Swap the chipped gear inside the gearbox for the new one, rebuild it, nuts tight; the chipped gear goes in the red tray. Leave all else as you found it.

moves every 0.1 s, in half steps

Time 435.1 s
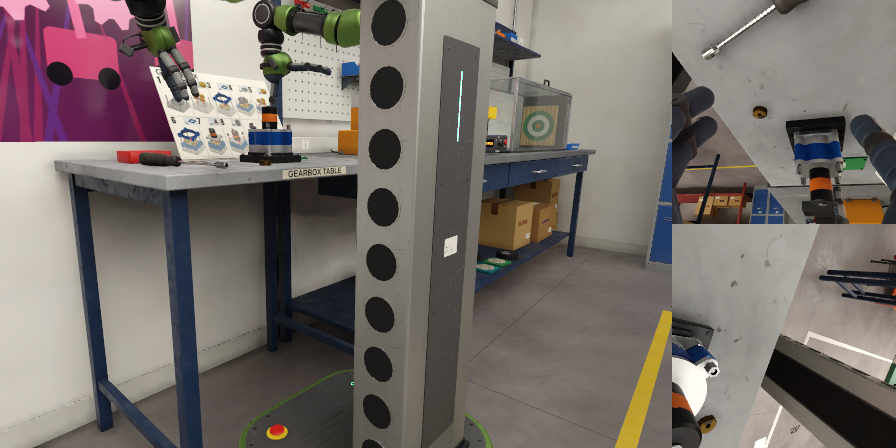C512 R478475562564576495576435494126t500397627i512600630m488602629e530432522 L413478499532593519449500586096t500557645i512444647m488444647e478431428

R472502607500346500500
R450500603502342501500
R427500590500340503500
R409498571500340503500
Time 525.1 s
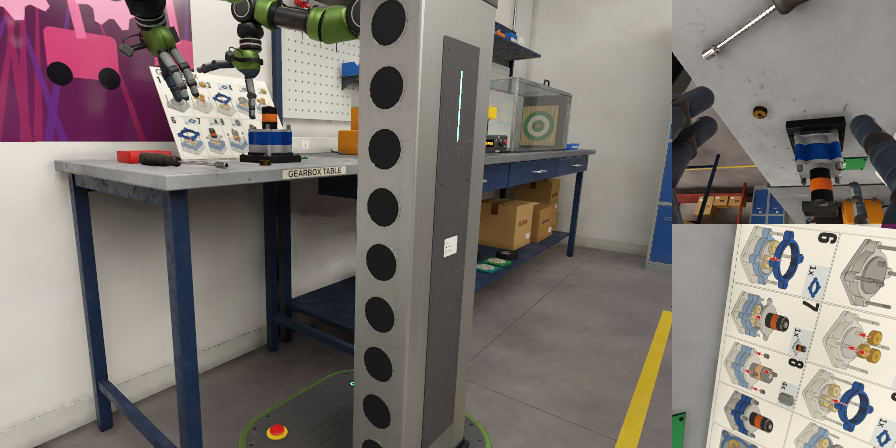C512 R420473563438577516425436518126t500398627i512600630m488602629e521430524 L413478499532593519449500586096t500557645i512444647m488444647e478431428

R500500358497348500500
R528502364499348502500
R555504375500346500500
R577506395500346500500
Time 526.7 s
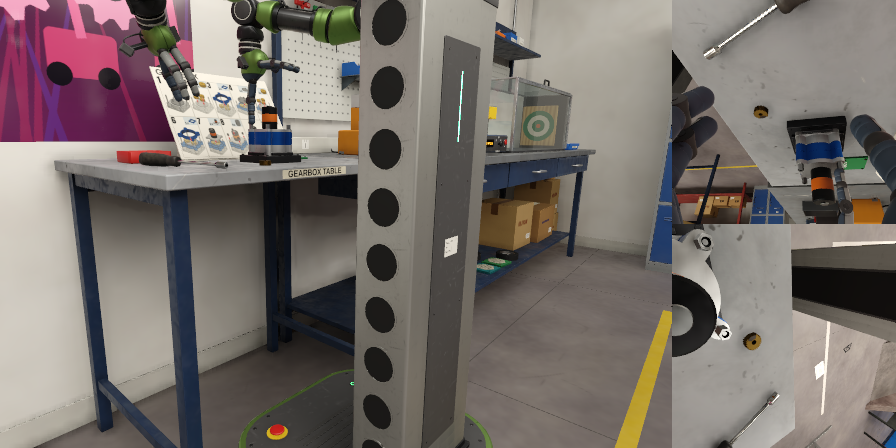C512 R458477534543579457557439445126t500399628i512600630m488602629e525431521 L414477499532593519449500586096t500557645i512444647m488444647e478431428

R403516449491654495500t500497497
R390516472489660494500t500497497
R386516497488662496500t500496497
R387516521487662497500
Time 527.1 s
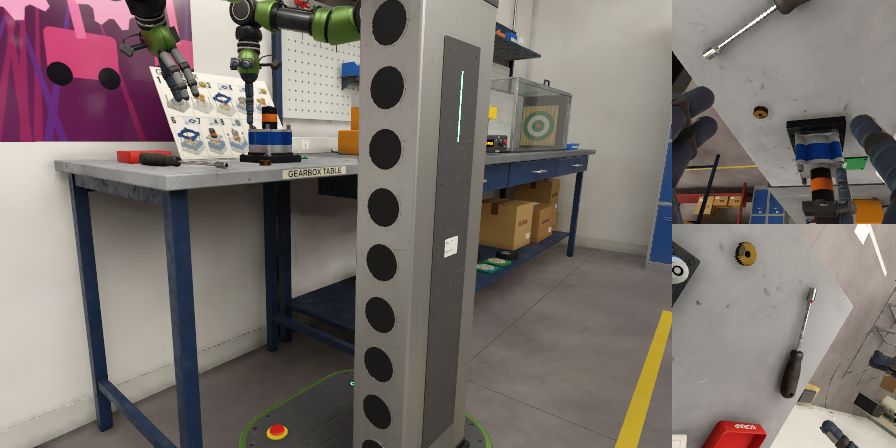C512 R440478528495580440496440420126t500398628i512600630m488602629e524431521 L413478499532593519449500586096t500557645i512444647m488444647e478431428

R397516546487662500500t500496497
R413514569488662503500
R431514591488662506500
R453514605489664507500
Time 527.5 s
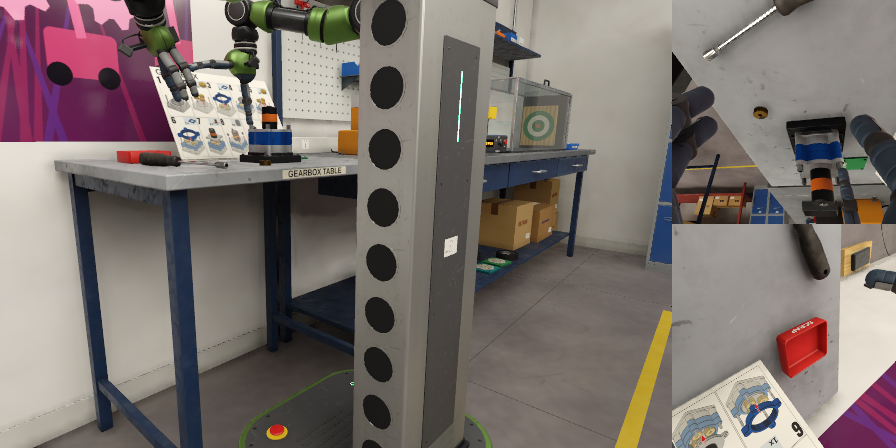C512 R423478537449579467436439453126t500395625i512600630m488602629e522430522 L413478499532593519449500586096t500557645i512444647m488444647e478431428

R478514615491664508500t500501500
R503512616495664509500
R528512613498664509500t500502501
R551506606501664508500t500501500
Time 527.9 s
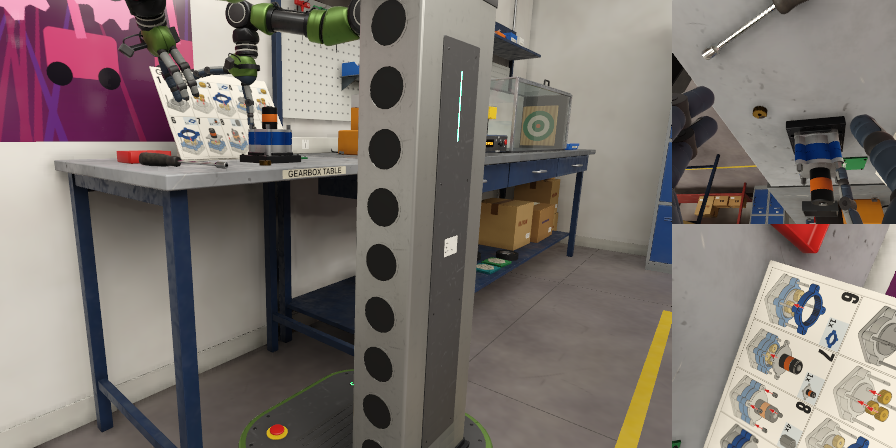C512 R420479557441579519424439521126t500397627i512600630m488602629e521430522 L413478499532593519449500586096t500557645i512444647m488444647e478431428

R571506594503664510500t500500499
R588508576504662508500
R601508556505662507500
R611508534506662505500
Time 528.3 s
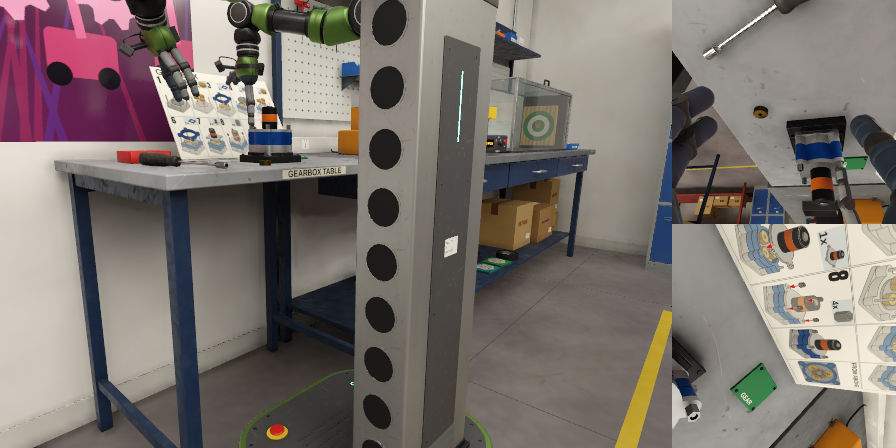C512 R434479571478579557469439572126t500399628i512600630m488602629e521430523 L414478499532593519449500586096t500557645i512444647m488444647e478431428

R618508509509664505500t500497497
R618508483510664503500t500496496
R610508457510666500500
R598508434510664497500t500496496
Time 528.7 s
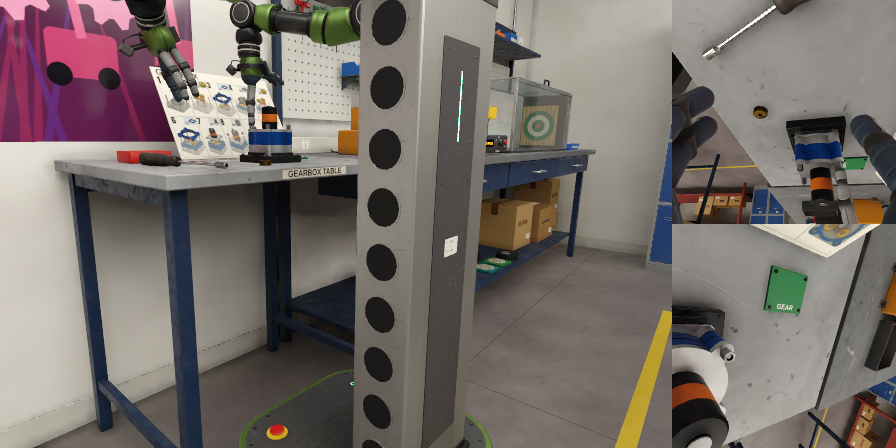C512 R453478570531579554537438569126t500399628i512600630m488602629e523430522 L413478499532593519449500586096t500557645i512444647m488444647e478431428

R581508413508664496500t500495496
R559508399507664495500t500495495
R536506393505656494500
R514492417505616494500
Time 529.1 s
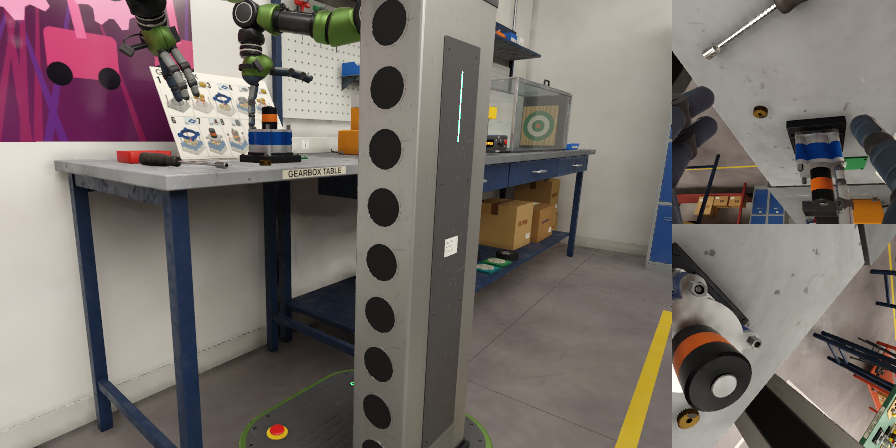C512 R464479554561579510577438515126t500397627i512600630m488602629e524431522 L414478499532593519449500586096t500557645i512444647m488444647e478431428

R504478452503568492500
R505476481t500496496
hold
Rt500497497
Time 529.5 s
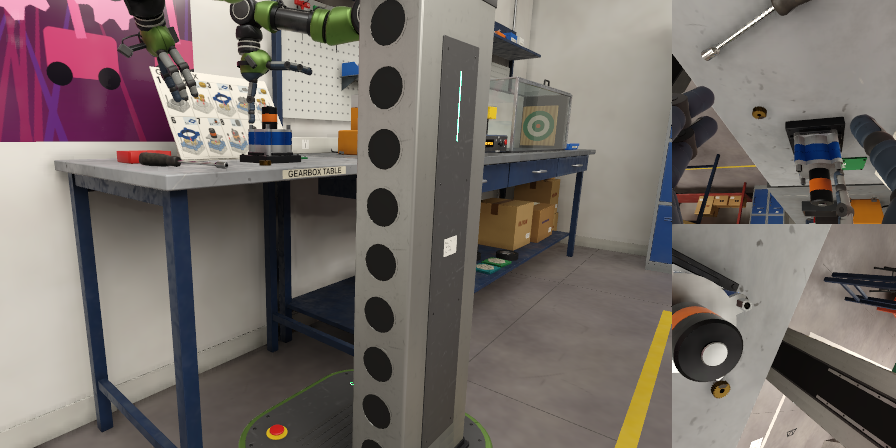C512 R464476548563577493577436492126t500397627i512600630m488602629e524431522 L413478499532593519449500586096t500557645i512444647m488444647e478431428

Rt500499499
hold
Rt500499500
R499486507500488500500t500509507i500490506m500490506 Lt500491500i500509500m500508500
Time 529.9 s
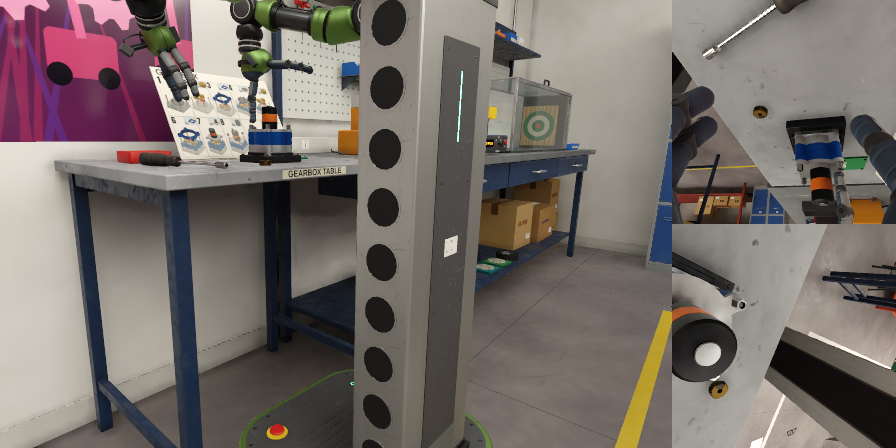C512 R465475548564577493576436491126t500397626i512600630m488602629e524431522 L413478499532593519449500586096t500557645i512444647m488444647e478431428

R501462524500466500500t500513509i500487508m500487508 Lt500488500i500512500m500511500
R498436544500438500500t500512508i500487509m500487509 Lt500488500i500512500m500511500
R492418565500410500500t500508505i500489507m500488508 Lt500488500i500512500m500511500
R488426564500410500500t500511507i500487508m500487509 Lt500488500i500512500m500512500
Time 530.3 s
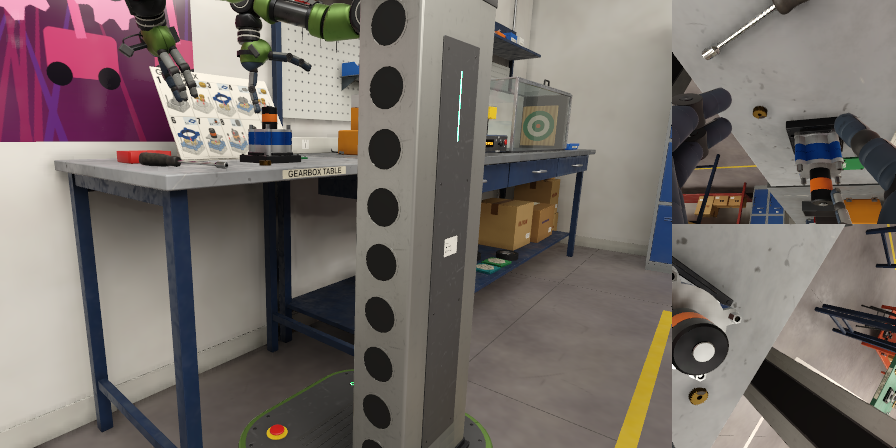C512 R464467554563577510576436513126t500410636i512587639m488588638e522430522 L413478499532593519449500586070t500544645i512457647m488456647e478431428

R489450547501432498500t500513508i500487507m500486508 Lt500488500i500512500m500512500
R493478525501462498500t500512508i500489506m500487506 L509500502500506503500t500490500i500511500m500512500
R496492512501480498500t500511505i500490503m500487503 L521500506501516506500t500493499i500506499m500506499
R497498508500488500500t500511502i500490501m500490501 L539500512501532508500t500497500i500502500m500503500
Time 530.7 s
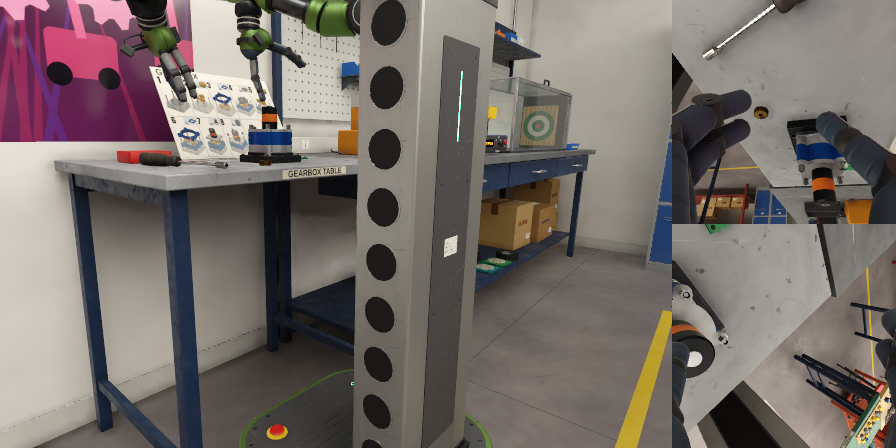C512 R462461561558576529568435535126t500424645i512573646m488571647e521430523 L414478499532593518451499587044t500531645i512470646m488469647e478431428

R498498506500488500500t500512501i500487500m500488500 L556502519502546514500t500494499i500505499m500505499
R506504505499490502500t500512500i500488500m500489500 L568502523502556517500t500485496i500512498m500512498
R516514505496490505500t500511500i500488500m500489500 L577504525502562520500t500497500i500503500m500503500
R538530500490496513500t500511500i500488500m500489500 L580502527504566521500t500505501i500497501m500498501
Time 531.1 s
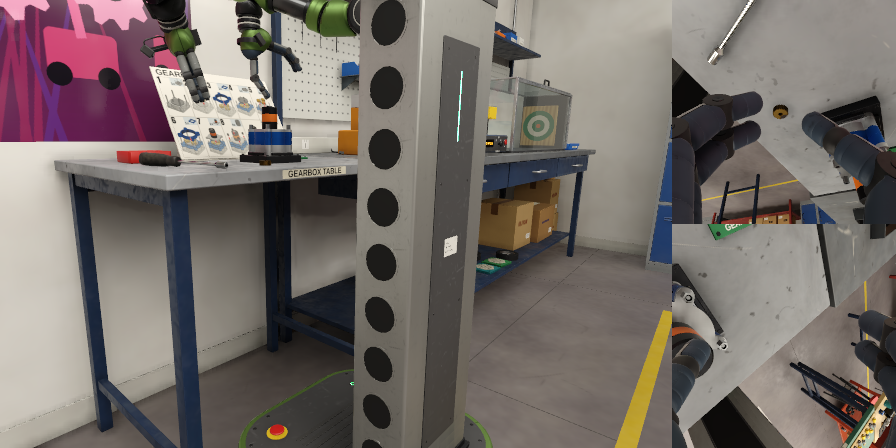C512 R462462562555577532566436539101t500439646i512557647m488557647e522430523 L424478503527596511477496597026t500521643i512478645m488477645e479431424

R566550493484500523500t500511500i500488500m500489500 L582502529504568521500
R594562480480508532500t500511500i500488500m500489500 L586502530504568521500t500505501
R615564463475514541500t500511500i500488500m500488500 L591504530504568521500
R622550446473520550500t500511500i500495500m500495500 L593508530504568521500
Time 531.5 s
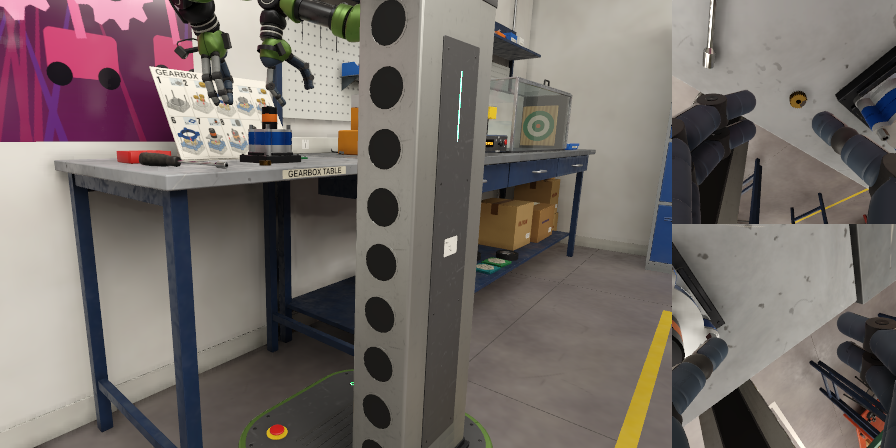C512 R474471560543587523576451544074t500452646i512543647m488544647e539432517 L437479507518598503516494598040t500529645i512472646m488473647e477430420

R618530427472526555500t500504500i500495500m500495500 L592512529504568521500
R601506419475528554500t500504500m500497500 L584516526502568520500
R581484416480530551500i500497500 L571520523502568520500
R558470429485526544500t500511498i500492499m500492499 L558536517502558517500
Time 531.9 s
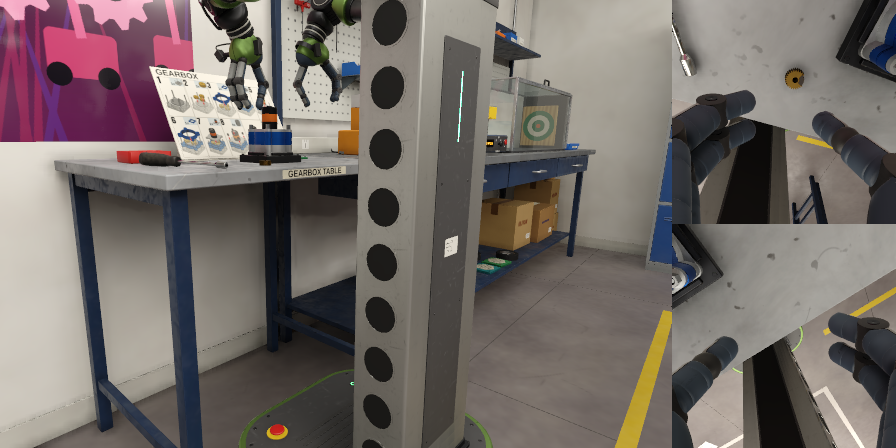C512 R491474547516599505592483536063t500458646i512539647m488539647e564428497 L451481512506600500553497585040t500529645i512472646m488472647e472430418

R539468447491520534500t500503500i500498500m500498500 L543558513503542512500
R520474468496512522500i500501500 L529580508502524507500
R511486483499506512500m500503500 L515594504
Rt500498500m500502500 L506592502
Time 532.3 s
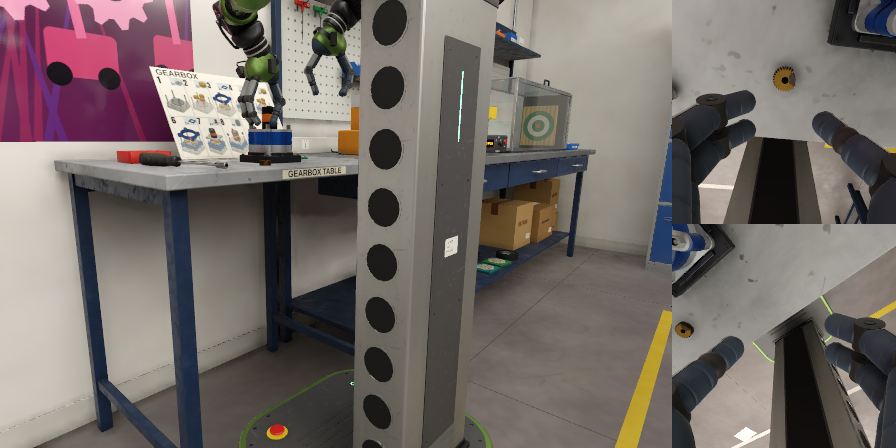C512 R496470540501600500596499528058t500462646i512537646m488537647e572421484 L456492514500600500568500573040t500529645i512472646m488472647e470431419

R501498498 L502582501
L500558500500500500500
L500534500
hold
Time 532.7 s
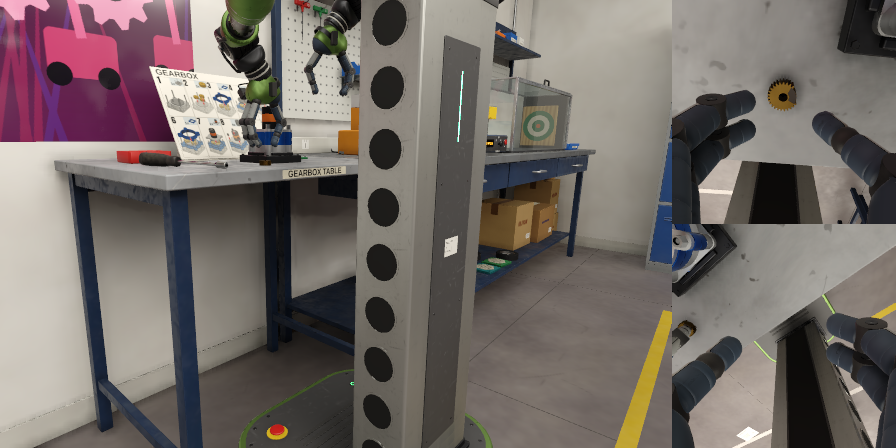C512 R496470540500600500596500527060t500461646i512538646m488538647e573421483 L456504514500600500568500573040t500529645i512472646m488472647e469431420

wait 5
L500500500
hold
hold
L502516501
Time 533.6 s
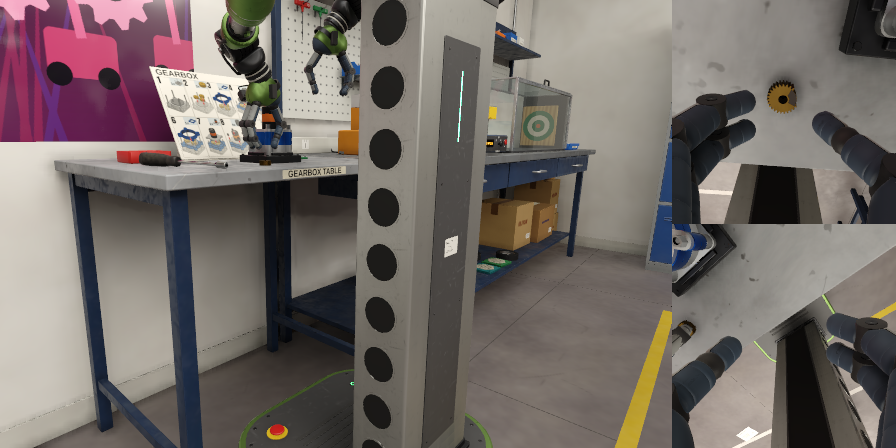C512 R496470540500600500596500527060t500461646i512538646m488538647e573421483 L456504514500600500568500573040t500529645i512472646m488472647e469431421

L504530501
L504542501
L503542500
L500538500
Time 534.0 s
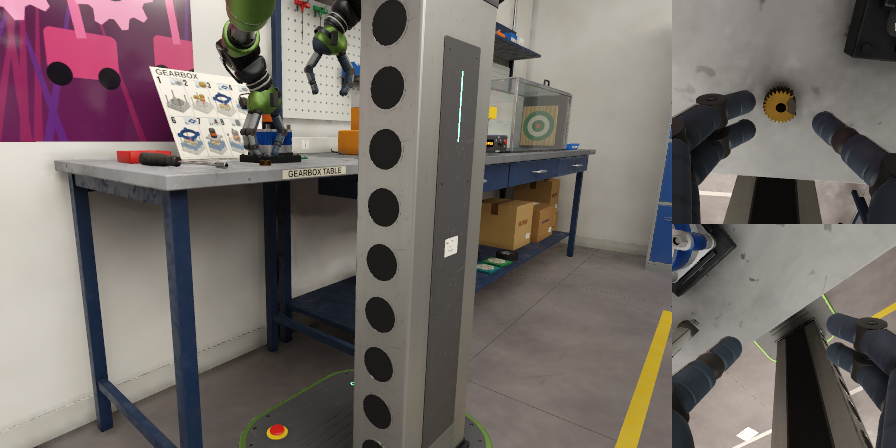C512 R496470540500600500596500527060t500461646i512538646m488538647e573421483 L457510514500600500568500573040t500529645i512472646m488472647e468431422

L500532500
L500520500
hold
hold
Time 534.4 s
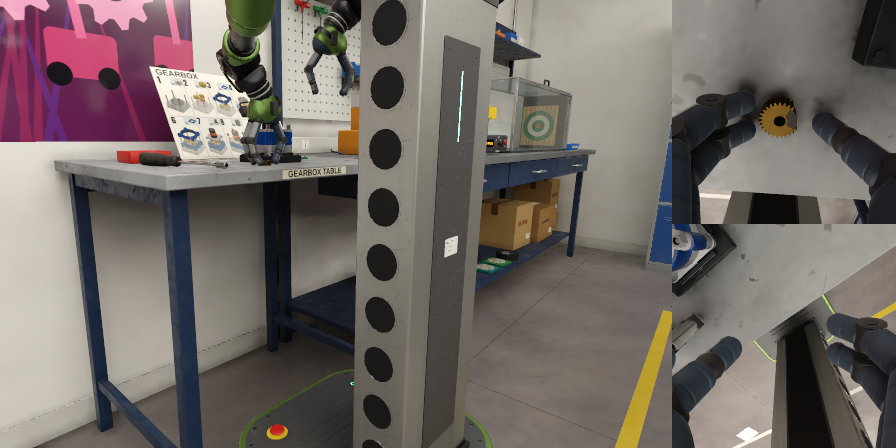C512 R496470540500600500596500527060t500461646i512538646m488538647e573421483 L457514514500600500568500573040t500529645i512472646m488472647e468431423

hold
Lt500496500i500504500m500505500
Lt500495500i500505500
Lm500505500
Lt500495500i500505500m500505500
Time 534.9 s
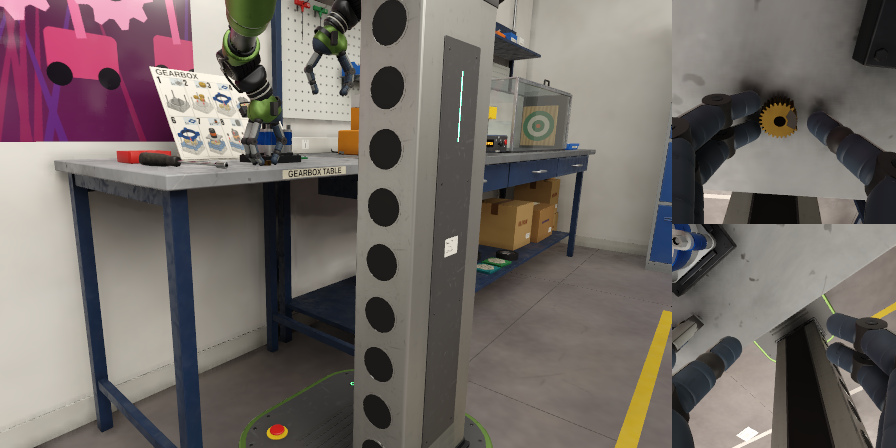C512 R496470540500600500596500527060t500461646i512538646m488538647e573421483 L457514514500600500568500573031t500525645i512476646m488477647e468431423

Lt500496500i500505500m500505500
Lt500496500i500505500m500505500
Lt500496500i500505500m500505500
Lt500496500i500505500m500506500
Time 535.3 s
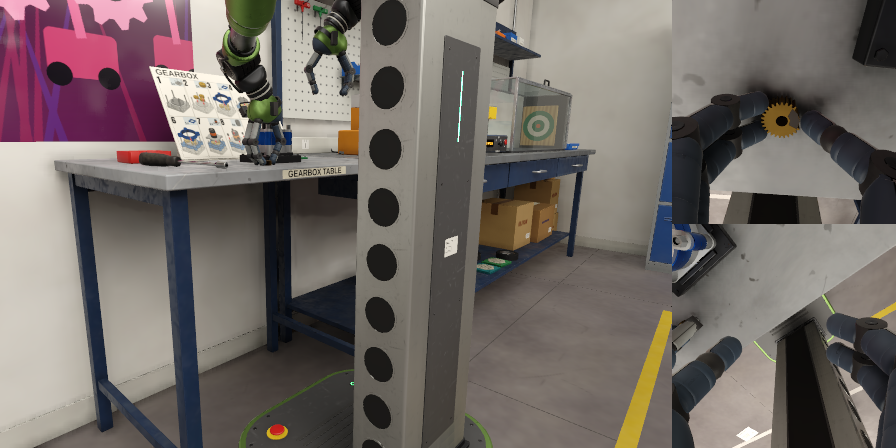C512 R496470540500600500596500527060t500461646i512538646m488538647e573421483 L457514514500600500568500573021t500520645i512481646m488482647e468431423

Lt500496500i500505500m500506500
Lt500499500i500501500m500502499
Lt500494497i500504498m500505497
Lt500487495i500509497m500510496
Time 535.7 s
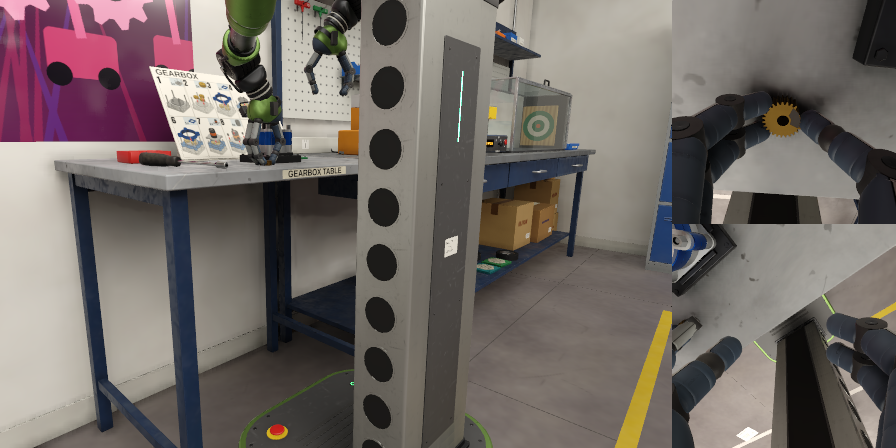C512 R496470540500600500596500527060t500461646i512538646m488538647e573421483 L457514514500600500568500573019t500519646i512483647m488484647e468431423

L500498500t500483493i500512495m500513495
L500490500t500485494
L500478500
L501462498
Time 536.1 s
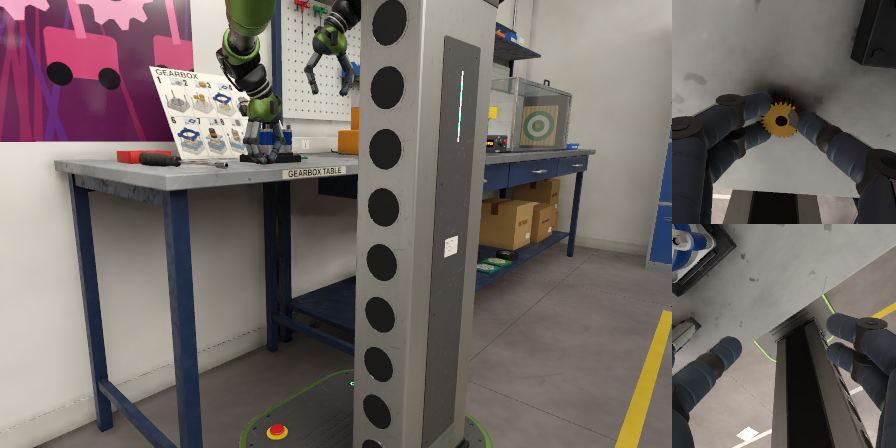C512 R496470540500600500596500527060t500461646i512538646m488538647e573421483 L457513514500600500568500573016t500517644i512484646m488484646e468431423

L498450499
L494436501
L482430504500496500500
L452442513500492500500
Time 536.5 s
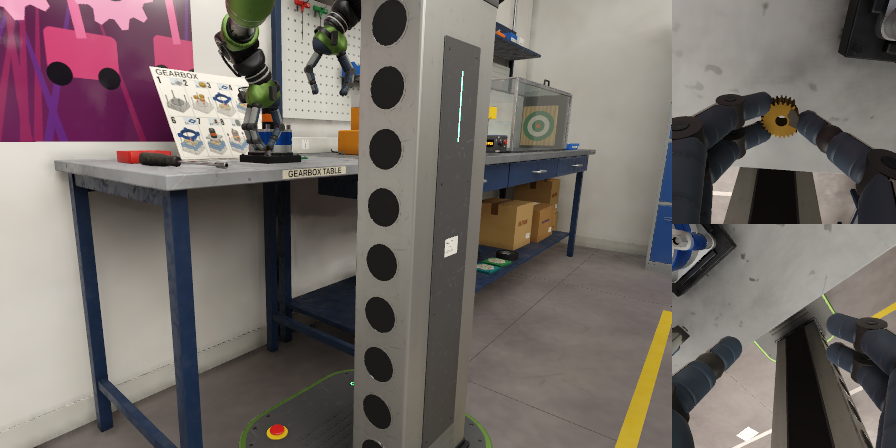C512 R496470540500600500596500527060t500461646i512538646m488538647e573421483 L456504515500600500568500573016t500517644i512484646m488484646e469431421

L420464521500486500500
L397484528500482500500
L387496531500480500500
L384500531499480502500
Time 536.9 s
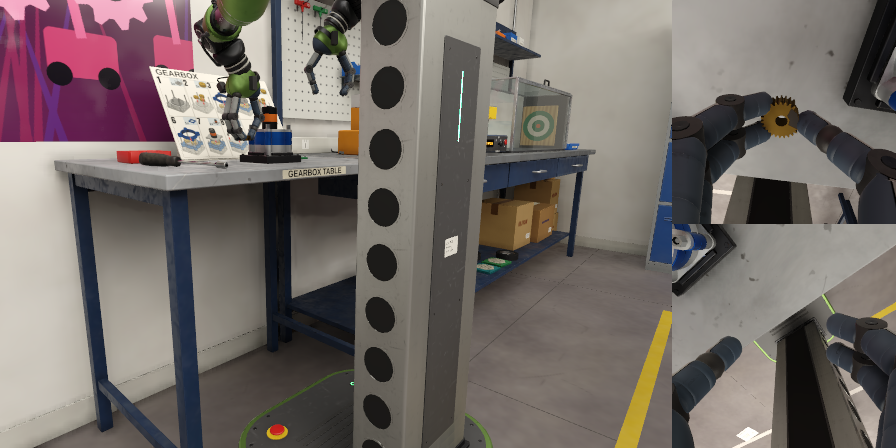C512 R496470540500600500596500527060t500461646i512538646m488538647e573421483 L442499518501600500561499579016t500517644i512484646m488484646e468432428

L383502530499480502500
L383500530499480502500
L383500530500480500500
L384500531502480501500
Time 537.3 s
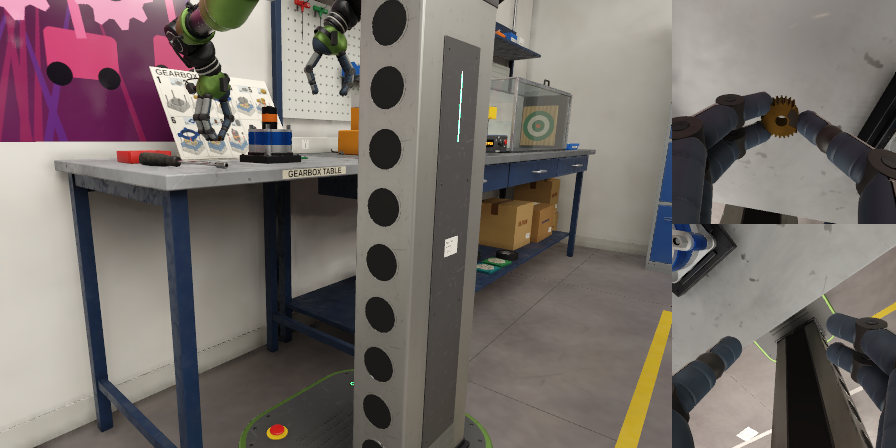C512 R496470540500600500596500527060t500461646i512538646m488538647e573421483 L422500524501600500552500585016t500517644i512484646m488484646e462432439

L384500531500480503500
L384500531500480503500
L383500530499480502500
L383500530500480500500
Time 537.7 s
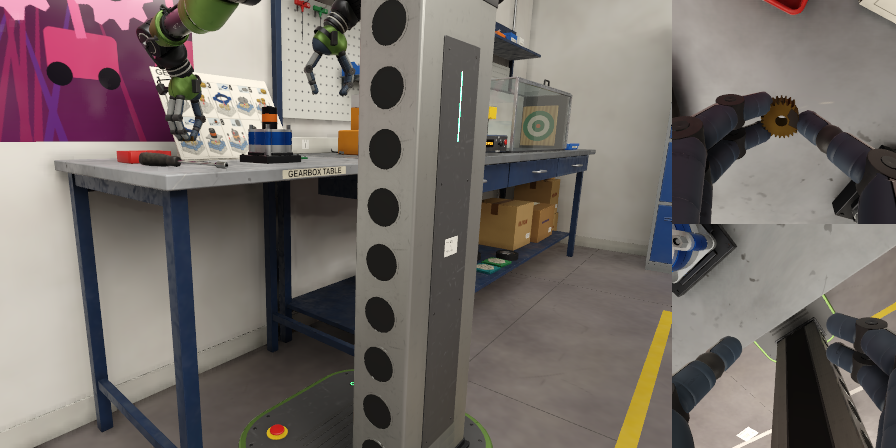C512 R496470540500600500596500527060t500461646i512538646m488538647e573421483 L403500529500600500542500591016t500517644i512484646m488484646e453431449

L385500529500480500500
L391500529500480503500
L399500525500482503500
L411498522500484503500
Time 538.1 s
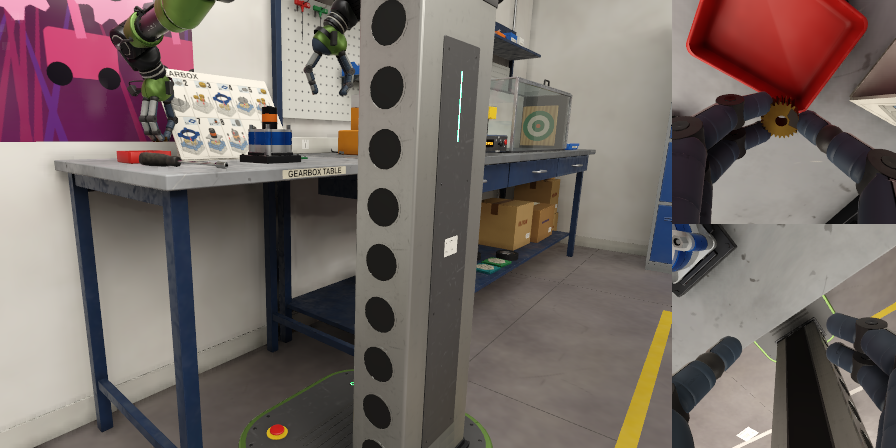C512 R496470540500600500596500527060t500461646i512538646m488538647e573421483 L385501534500600500532500595016t500517644i512484646m488484646e441427459

L425498518502486501500
L443498514500490500500
L457498509500492500500
L475496506i500513495
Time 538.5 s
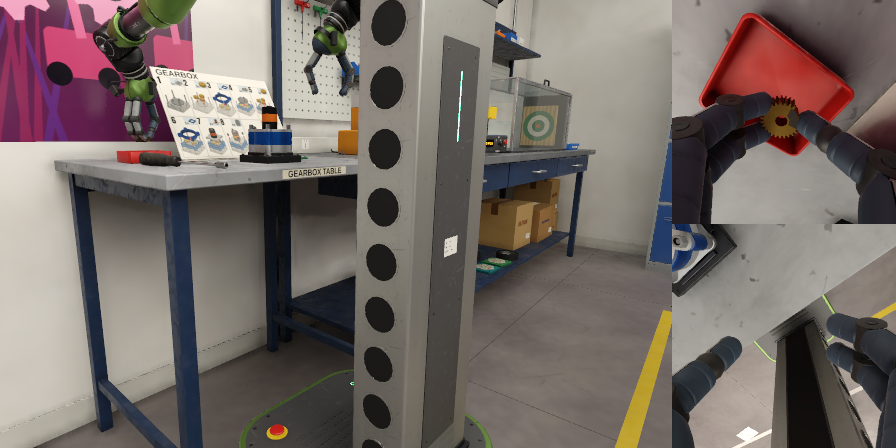C512 R496470540500600500596500527060t500461646i512538646m488538647e573421483 L374501537501600500526500597016t500517644i512484646m488484646e432422464

hold
hold
hold
hold
hold
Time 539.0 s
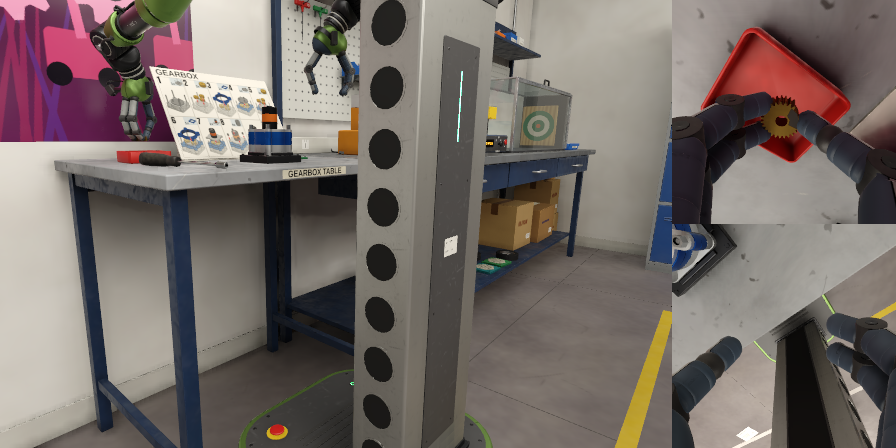C512 R496470540500600500596500527060t500461646i512538646m488538647e573421483 L372500537500600500524500597016t500517644i512484646m488484646e431422465

L507516495
L512532491
L513548490
L508552493
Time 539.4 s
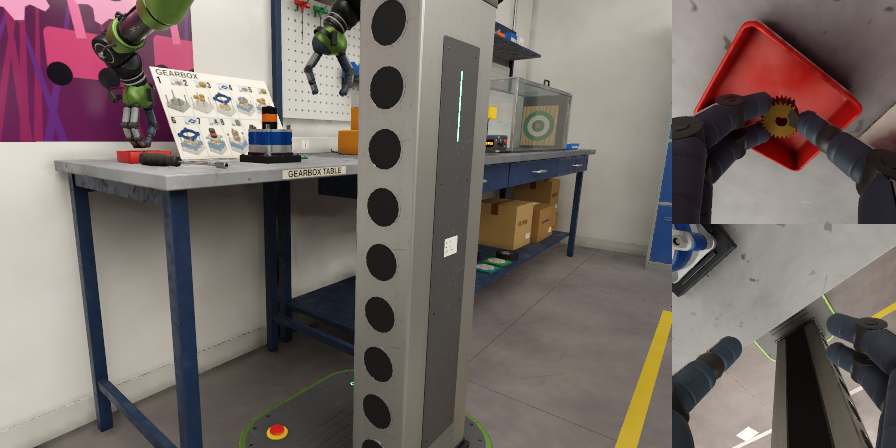C512 R496470540500600500596500527060t500461646i512538646m488538647e573421483 L374506536500600500524500597016t500517644i512484646m488484646e431422465

L505544497
L501534498
L500524500
L501520498
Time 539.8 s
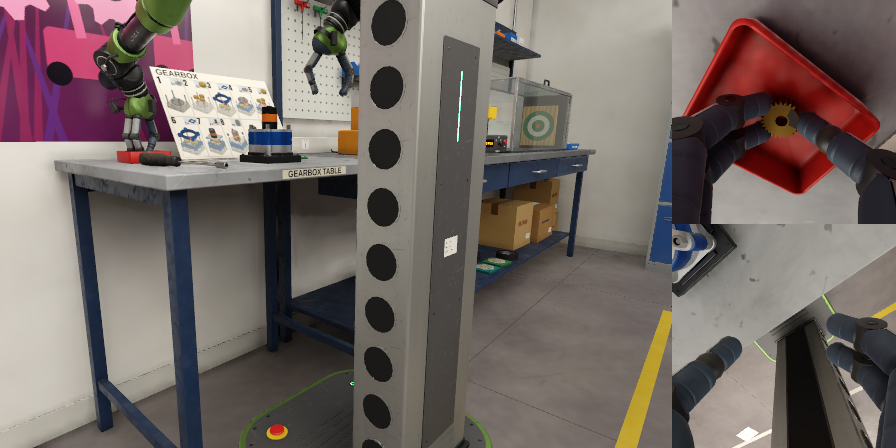C512 R496470540500600500596500527060t500461646i512538646m488538647e573421483 L374512536500600500525500597016t500517644i512484646m488484646e429420467

L501514498
L501506498
hold
hold
hold
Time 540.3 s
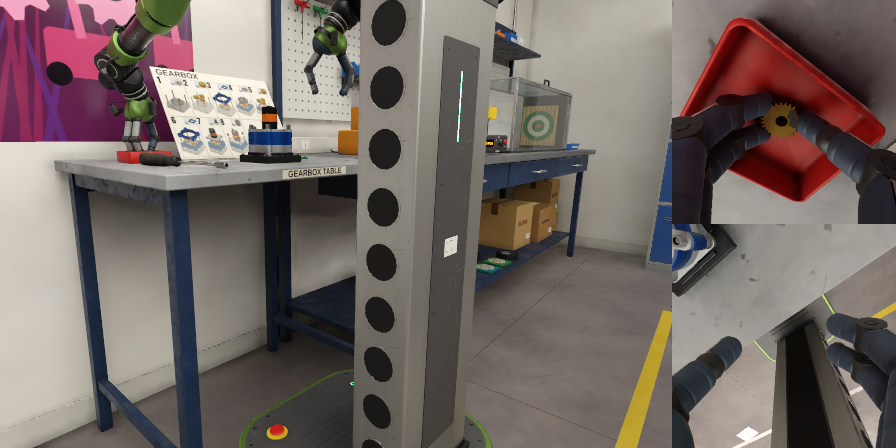C512 R496470540500600500596500527060t500461646i512538646m488538647e573421483 L374513536500600500524500597016t500517644i512484646m488484646e428419468

Lt500493498i500507498m500506498
Lt500501500i500501500m500501500
Lt500501500i500498500m500498500
Lt500502500i500497500m500497500
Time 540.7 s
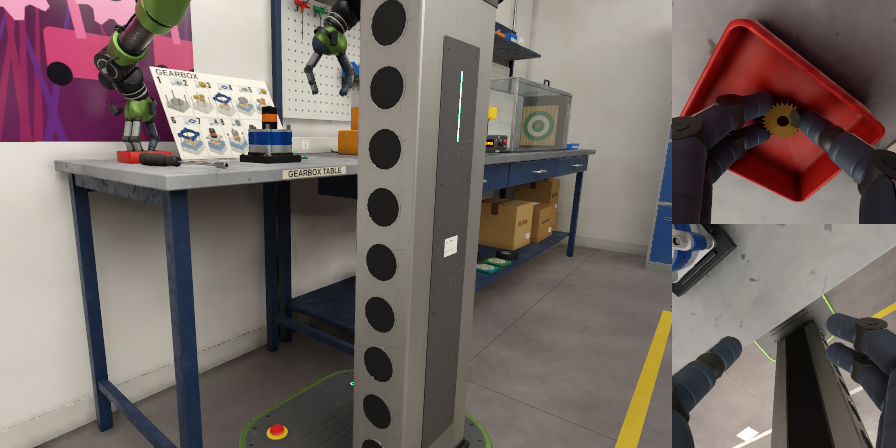C512 R496470540500600500596500527060t500461646i512538646m488538647e573421483 L374513536500600500524500597020t500520645i512483646m488483646e428419468

Lt500503500i500496500m500496500
Li500496500m500496500
Li500496500m500496500
Lt500502499
L501494498
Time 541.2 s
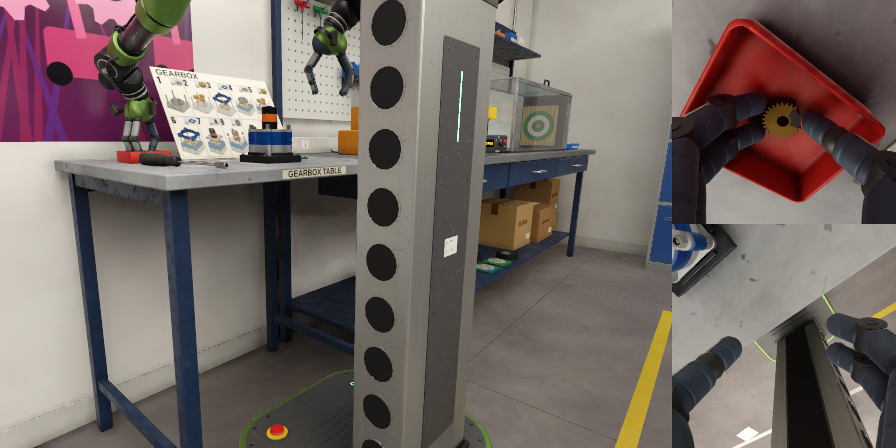C512 R496470540500600500596500527060t500461646i512538646m488538647e573421483 L374513536500600500524500597026t500522645i512479646m488479646e428419468

L501482498t500501500
L501462498t500499500i500498500m500498500
L501442498t500500501i500499500
L503424500
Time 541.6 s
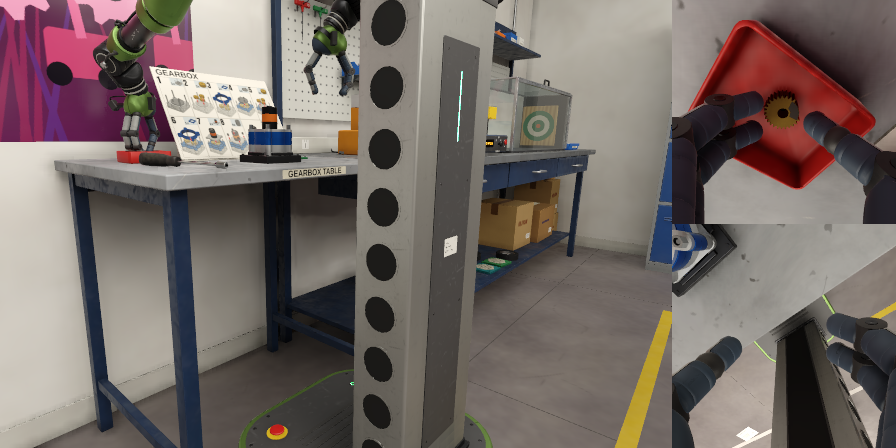C512 R496470540500600500596500527060t500461646i512538646m488538647e573421483 L374509536500600500525500597028t500523644i512477646m488477646e430421466

L503412500t500501501
L508410493
L519412482
L541426464
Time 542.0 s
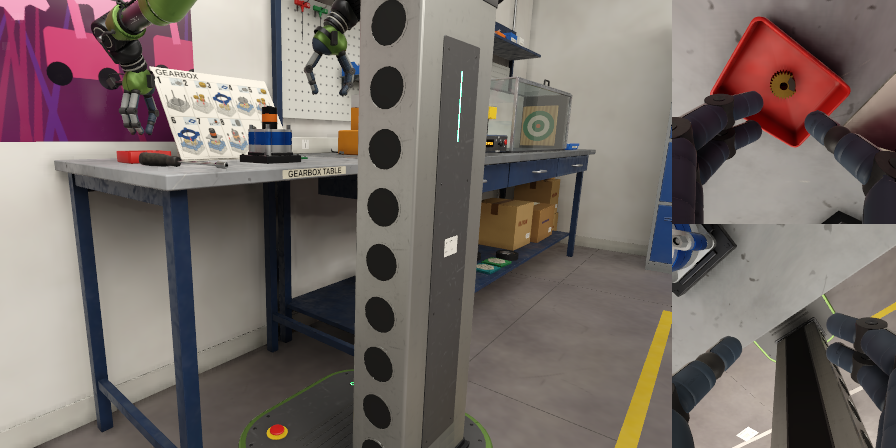C512 R496470540500600500596500527060t500461646i512538646m488538647e573421483 L375495535500600500524500597029t500524645i512477646m488477646e435424462

L567442443
L589456425
L600464415
L604468414500500500500
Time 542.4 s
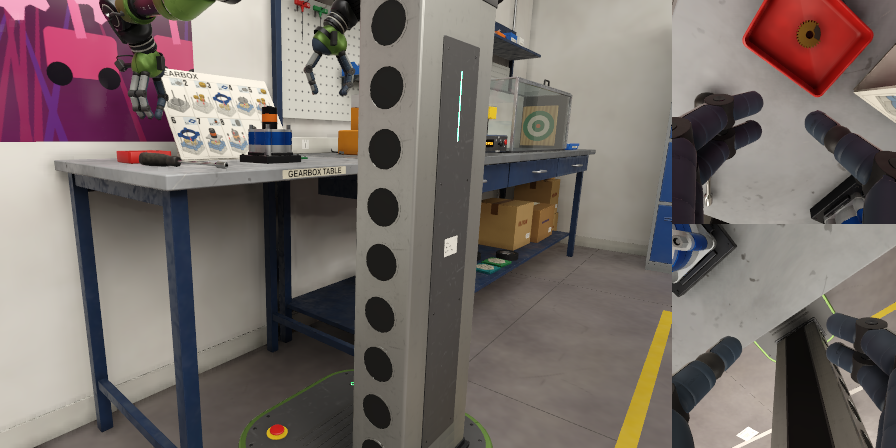C512 R496470540500600500596500527060t500461646i512538646m488538647e573421483 L387486525500600500524500597029t500524645i512477646m488477646e448430451

L604470414
L604470414
L602470412
L602470412
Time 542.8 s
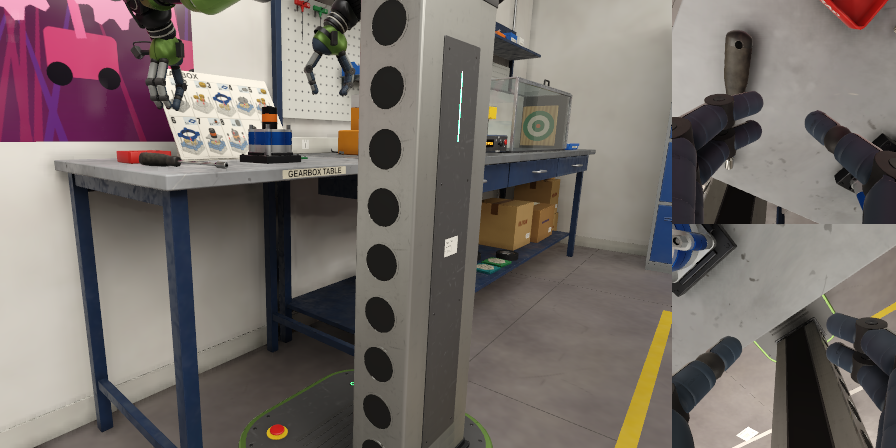C512 R496470540500600500596500527060t500461646i512538646m488538647e573421483 L403481511499600501524500597029t500524645i512477646m488477646e464432437

L602470412
L602468412
L602468412
L601470414
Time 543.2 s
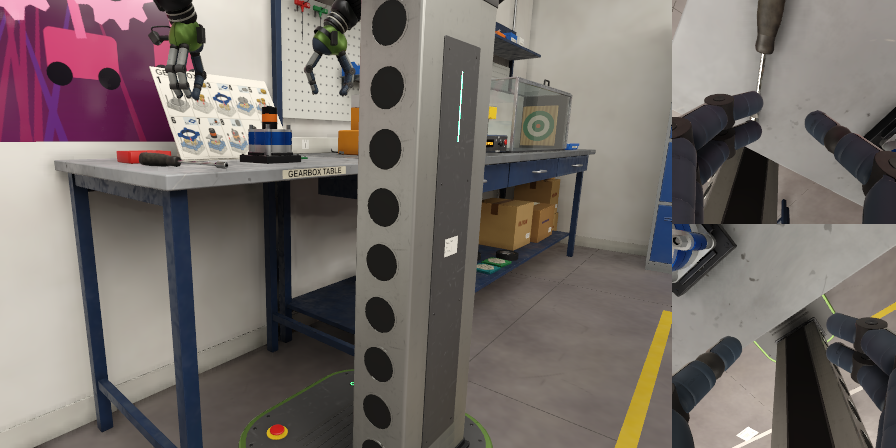C512 R496470540500600500596500527060t500461646i512538646m488538647e573421483 L419476497500600501524500597029t500524645i512477646m488477646e480430423

L600470415
L592472422
L578476434
L557482453
